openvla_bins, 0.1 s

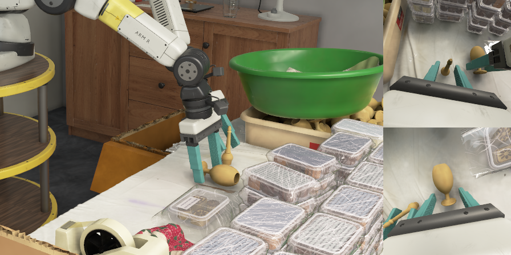R 40 105 1542, 15 93 33, -57 35 -75, 68. L 92 44 1637, 46 86 -21, -69 20 -69, 44. Camera 1352, 5 -94 -33

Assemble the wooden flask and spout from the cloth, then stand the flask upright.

128 129 128 128 128 128 159 128 128 128 128 128 128 101
